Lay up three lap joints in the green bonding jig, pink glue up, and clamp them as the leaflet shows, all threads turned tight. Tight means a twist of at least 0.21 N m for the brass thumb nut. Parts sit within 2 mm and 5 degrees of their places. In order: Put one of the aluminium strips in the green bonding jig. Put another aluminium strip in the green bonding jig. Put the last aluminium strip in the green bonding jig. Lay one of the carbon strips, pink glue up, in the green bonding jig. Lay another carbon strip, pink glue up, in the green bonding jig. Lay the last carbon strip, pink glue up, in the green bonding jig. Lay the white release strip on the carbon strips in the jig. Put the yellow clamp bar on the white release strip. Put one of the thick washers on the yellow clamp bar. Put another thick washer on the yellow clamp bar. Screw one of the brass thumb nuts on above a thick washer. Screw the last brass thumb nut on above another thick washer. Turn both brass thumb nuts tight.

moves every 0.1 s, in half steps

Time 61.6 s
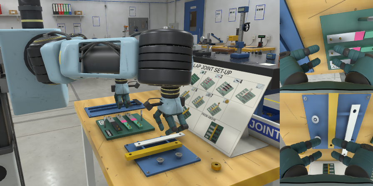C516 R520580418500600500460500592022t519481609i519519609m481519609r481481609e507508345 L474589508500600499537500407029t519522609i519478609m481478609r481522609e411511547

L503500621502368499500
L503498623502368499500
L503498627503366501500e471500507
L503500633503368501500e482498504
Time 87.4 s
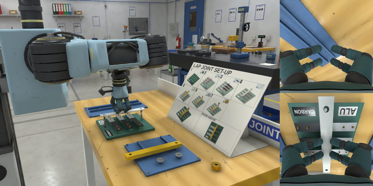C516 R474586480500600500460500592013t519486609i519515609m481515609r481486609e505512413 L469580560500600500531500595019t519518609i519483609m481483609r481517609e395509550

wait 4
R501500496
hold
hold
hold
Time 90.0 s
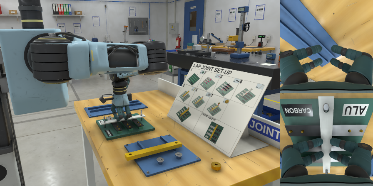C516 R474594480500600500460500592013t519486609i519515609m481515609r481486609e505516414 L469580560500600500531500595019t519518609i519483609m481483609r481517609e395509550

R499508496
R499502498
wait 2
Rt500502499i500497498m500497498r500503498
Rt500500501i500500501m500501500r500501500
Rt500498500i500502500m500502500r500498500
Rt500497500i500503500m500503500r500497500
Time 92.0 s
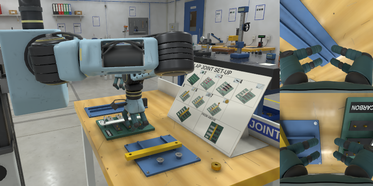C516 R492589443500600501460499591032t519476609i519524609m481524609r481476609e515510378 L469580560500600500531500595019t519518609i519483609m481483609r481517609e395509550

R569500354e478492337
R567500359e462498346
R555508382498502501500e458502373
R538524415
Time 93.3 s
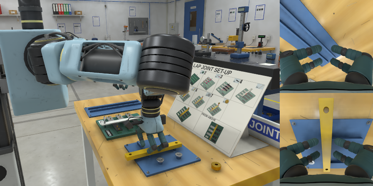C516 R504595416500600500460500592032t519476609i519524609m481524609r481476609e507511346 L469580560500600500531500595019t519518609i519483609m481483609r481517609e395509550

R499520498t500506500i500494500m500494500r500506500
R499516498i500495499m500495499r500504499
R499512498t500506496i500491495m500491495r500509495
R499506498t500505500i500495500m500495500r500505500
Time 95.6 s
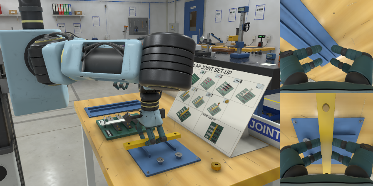C516 R503588419500600500460500592017t519483607i519517607m481517607r481483607e507510346 L469580560500600500531500595019t519518609i519483609m481483609r481517609e395509550

R452432595e536466600
R440460622e540476640
R433480632e531488656
R430494636e516498663
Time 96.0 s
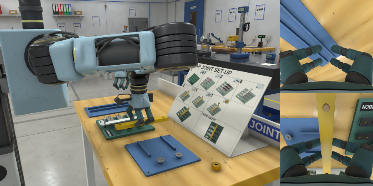C516 R494582440501600498460502592017t519483607i519517607m481517607r481483607e514505367 L470580560500600500531500595019t519518609i519483609m481483609r481517609e395509550

R429498634e499506662
R429498634e485510652
R429496634e472514643
R432496629e461518634
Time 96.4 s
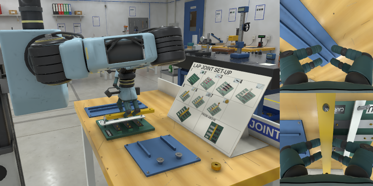C516 R483582461501600498460502592017t519483607i519517607m481517607r481483607e513506395 L469580560500600500531500595019t519518609i519483609m481483609r481517609e395509550

R439498618e454518620
R453508589e459516589
R471518555
R487520525
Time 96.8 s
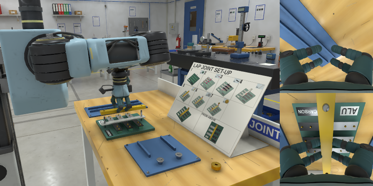C516 R474584480500600498460502592017t519483607i519517607m481517607r481484607e506509412 L469580561500600500531500595019t519518609i519483609m481483609r481517609e395509550

R496514508502500499500
hold
R499502498
hold
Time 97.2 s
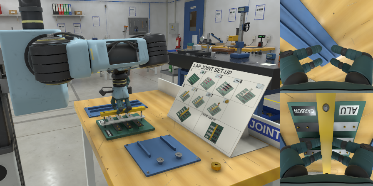C516 R474586480500600499460501592017t519483607i519517607m481517607r481484607e505511414 L469580560500600500531500595019t519518609i519483609m481483609r481517609e395509550

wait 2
R499496496t500511493m500483485r500517486
hold
R499496496
R498496494
hold
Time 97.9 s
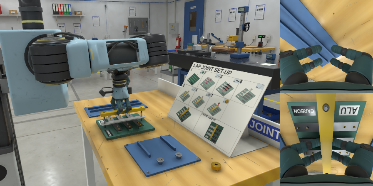C516 R474587480500600499460501592017t519483607i519517607m481517607r481484607e505511414 L469580560500600500531500595019t519518609i519483609m481483609r481517609e395509550

hold
hold
R499496498502500499500
R499498498503500497500
R499500498
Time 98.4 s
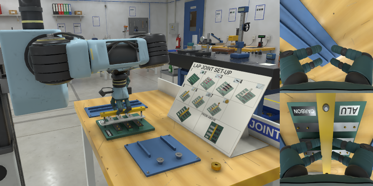C516 R474587480501600500460501592017t519483607i519517607m481517607r481484607e505511413 L469580560500600500531500595019t519518609i519483609m481483609r481517609e395509550

R499500496
R499502496
R499506496
R499504498
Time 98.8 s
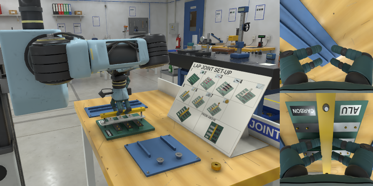C516 R474588480502600500460501592017t519483607i519517607m481517607r481484607e505511413 L469580560500600500531500595019t519518609i519483609m481483609r481517609e395509550

hold
hold
hold
R499502496
R499508496
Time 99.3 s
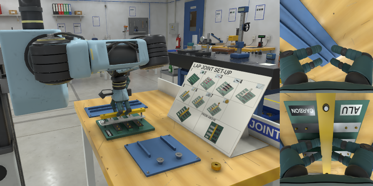C516 R474589480502600500460501592017t519483607i519517607m481517607r481484607e505512414 L469580560500600500531500595019t519518609i519483609m481483609r481517609e395509550

R499518496
R499522498
R499522498t500510494
R499518498
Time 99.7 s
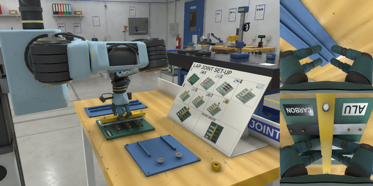C516 R474593480502600500460501592017t519483607i519517607m481517607r481484607e505514414 L469580560500600500531500595019t519518609i519483609m481483609r481517609e395509550

R499510496502500499500
R499504496
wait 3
R499500498t500505497i500490494m500490493r500509494
Rt500501500i500501500m500499500r500499500
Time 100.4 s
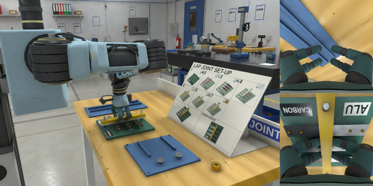C516 R474595480502600500460500592018t519483607i519517607m481517607r481483607e504515414 L469580560500600500531500595019t519518609i519483609m481483609r481517609e395509550

Rt500498500i500502500m500502500r500498500
Rt500497500i500503500m500503500r500497500
hold
hold
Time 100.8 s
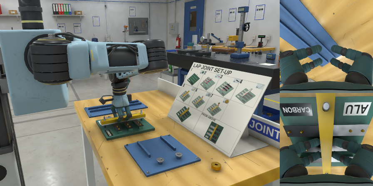C516 R474595480502600501460500592024t519480608i519520608m481520608r481480607e504515414 L469580560500600500531500595019t519518609i519483609m481483609r481517609e395509550

R499490498i500500499m500500499r500501500
R499476496t500500501i500500501m500500501r500500501
R506456486t500499501i500501501m500501501r500499501
R516434465e520458464 Le504500501
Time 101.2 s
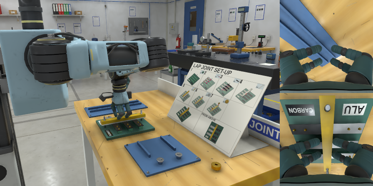C516 R475590479502600501460500592025t519479608i519521608m481521608r481480608e505514413 L469580560500600500531500595019t519518609i519483609m481483609r481517609e395509550

R536434436r500499501e535456432
R557456402e543464403
R570482377499500503500e544478373
R575496367e536484361
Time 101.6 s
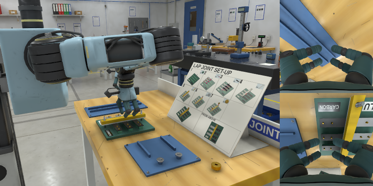C516 R483583465502600501460499592026t519479608i519521608m481521608r481479609e512507397 L469580560500600500531500595019t519518609i519483609m481483609r481517609e395509550

R577500364
R577498364
R576500363
R576502363
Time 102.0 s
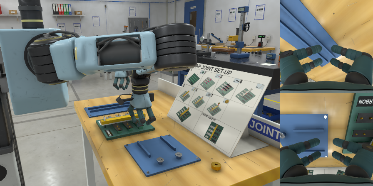C516 R498583439501600502460499592026t519479608i519521608m481521608r481479609e514506370 L469580560500600500531500595019t519518609i519483609m481483609r481517609e395509550

R578502362
R578502362e448504357
R572514370496500501500
R562536386
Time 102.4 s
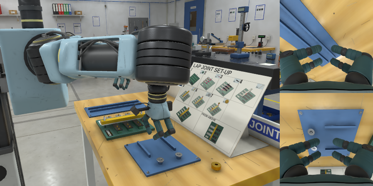C516 R511584415500600501460499592026t519479608i519521608m481521608r481479609e506507344 L469580560500600500531500595019t519518609i519483609m481483609r481517609e395509550

R547554416
R528562449
R512552477
R502534493
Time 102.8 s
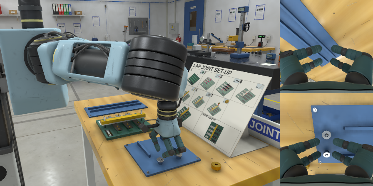C516 R516594407500600500460500592026t519479608i519521608m481521608r481479609e501511337 L469580560500600500531500595019t519518609i519483609m481483609r481517609e395509550

hold
R497504499
hold
hold
hold
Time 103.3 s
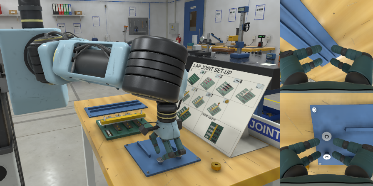C516 R516595407500600500460500592026t519479608i519521608m481521608r481479609e502511337 L469580560500600500531500595019t519518609i519483609m481483609r481517609e395509550

hold
R500500500
R499500503
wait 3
R495504497
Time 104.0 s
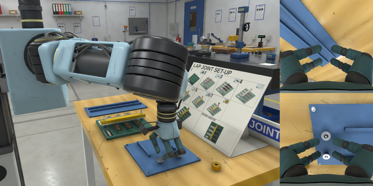C516 R516595407500600500460500592026t519479608i519521608m481521608r481479609e502511338 L469580560500600500531500595019t519518609i519483609m481483609r481517609e395509550

R493508498
R495512497
R497514499t500505501i500495501m500495501r500506500
R497512499t500504500i500498500m500498500r500503499
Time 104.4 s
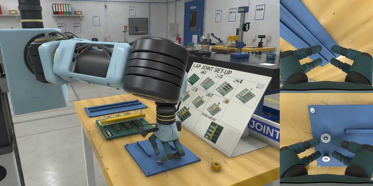C516 R516597407500600500460500592024t519480609i519520609m481520609r481480609e502512338 L469580560500600500531500595019t519518609i519483609m481483609r481517609e395509550

R497508499t500502499i500496498m500496498r500504498
Rt500505500i500495500m500495500r500505500
Rr500504501
R499500498i500496501m500496501r500504501
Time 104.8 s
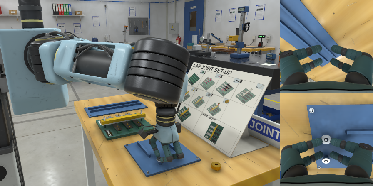C516 R515598407500600500460500592014t519485609i519515608m481515608r481485608e503512338 L469580560500600500531500595019t519518609i519483609m481483609r481517609e395509550

Rt500499500i500501501m500496501r500504501
Rt500501499i500498499m500499499r500501499
Rt500503498i500496497m500497497r500503497
Rt500505497i500493496m500495496r500505496
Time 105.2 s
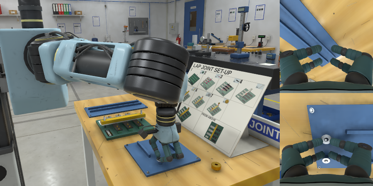C516 R515598407500600500460500592013t519485609i519515608m481512607r481489607e503512338 L469580560500600500531500595019t519518609i519483609m481483609r481517609e395509550

hold
hold
R497496499
R497490499
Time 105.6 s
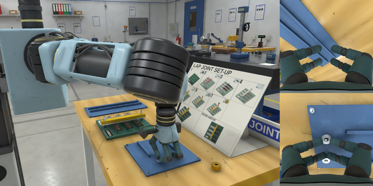C516 R515598407500600500460500592013t519485609i519515609m481508605r481493605e503512338 L469580560500600500531500595019t519518609i519483609m481483609r481517609e395509550

R499478498
R498464501
R495446504
R487434512
